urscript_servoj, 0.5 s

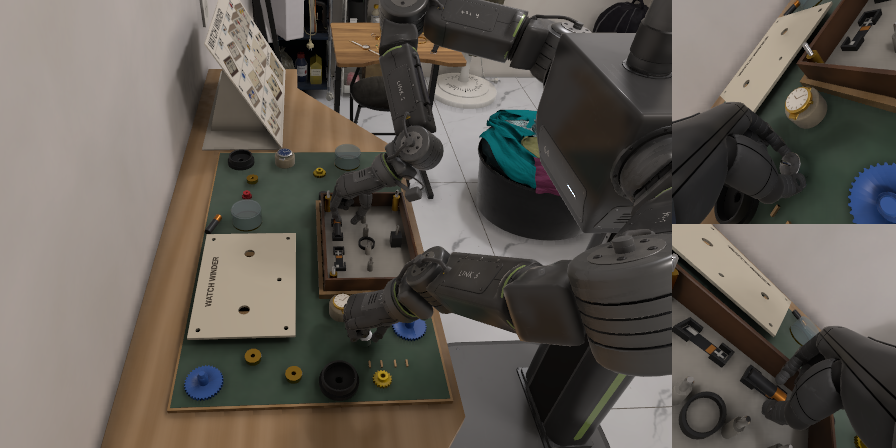R joints 101 29 -127 127 29 -77 119, 471 -81 867, 19 0 -98, 98 -2 19, 11, tips 13 20 104, 14 51 103, 5 37 62, -8 34 55, -18 33 50. L joints -63 133 32 127 29 -37 92, 457 179 849, 0 0 -100, -94 35 0, 12, tips 13 -22 104, 13 -55 105, 6 -38 54, -8 -35 48, -18 -35 44. Torso joints 683. Base. Camera 552 685 1539, -6 -74 -67, -100 6 3
servoj([1.7566, 0.5099, -2.2162, 2.2208, 0.4997, -1.3352, 2.0855]) # right
rq_move(220) # right
set_thumb([0.013, 0.020, 0.104]) # right
set_index([0.014, 0.051, 0.103]) # right
set_middle([0.005, 0.037, 0.062]) # right
set_ring([-0.008, 0.034, 0.055]) # right
set_little([-0.018, 0.033, 0.050]) # right
servoj([-1.1075, 2.3152, 0.5572, 2.2124, 0.5137, -0.6502, 1.6120]) # left
rq_move(219) # left
set_thumb([0.013, -0.022, 0.104]) # left
set_index([0.013, -0.055, 0.105]) # left
set_middle([0.006, -0.038, 0.054]) # left
set_ring([-0.008, -0.035, 0.048]) # left
set_little([-0.018, -0.035, 0.044]) # left
set_torso([0.683])
set_base([0.000, 0.000, 0.0000])

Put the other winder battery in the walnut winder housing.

servoj([1.8719, 0.4890, -2.1204, 1.9076, 0.8586, -1.1638, 1.8367]) # right
rq_move(207) # right
set_index([0.013, 0.058, 0.105]) # right
set_ring([-0.008, 0.034, 0.056]) # right
set_little([-0.018, 0.033, 0.049]) # right
servoj([-1.1107, 2.3165, 0.5581, 2.2097, 0.5123, -0.6496, 1.6128]) # left
rq_move(255) # left
set_thumb([0.013, -0.031, 0.103]) # left
set_index([0.014, -0.047, 0.104]) # left
set_middle([0.005, -0.037, 0.055]) # left
set_base([0.000, 0.000, -0.0001])
